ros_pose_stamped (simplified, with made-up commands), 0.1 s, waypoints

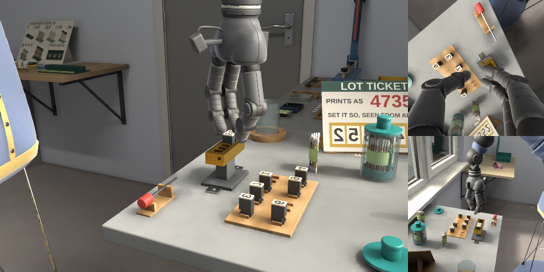R 616 38 130, -5 7 -100, -57 82 9, 21, tips 0 -23 177, 15 21 179, -15 21 178. Camera 669 -583 311, -16 94 -31, 99 16 -2
pose: {position: {x: 0.6159, y: 0.0377, z: 0.1299}, orientation: {x: 0.298, y: -0.954, z: -0.040, w: 0.015}}
gripper: {position: 0.0214}
thumb: {thumb_x: 0.0000, thumb_y: -0.0227, thumb_z: 0.1767}
index: {index_x: 0.0152, index_y: 0.0211, index_z: 0.1785}
middle: {middle_x: -0.0152, middle_y: 0.0213, middle_z: 0.1785}

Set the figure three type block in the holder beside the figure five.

pose: {position: {x: 0.6219, y: 0.0095, z: 0.1271}, orientation: {x: 0.090, y: -0.995, z: -0.036, w: 0.013}}
gripper: {position: 0.0215}
thumb: {thumb_x: 0.0000, thumb_y: -0.0233, thumb_z: 0.1761}
index: {index_x: 0.0152, index_y: 0.0206, index_z: 0.1777}
middle: {middle_x: -0.0152, middle_y: 0.0207, middle_z: 0.1777}
